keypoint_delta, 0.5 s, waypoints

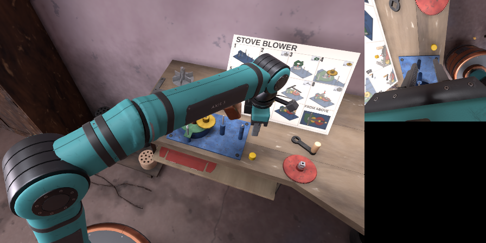R 193 652 493, 0 100 -1, -19 -1 -98, 40. Camera 1583, -6 77 63, 100 7 0

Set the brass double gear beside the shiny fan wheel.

R375498574488499503507499500
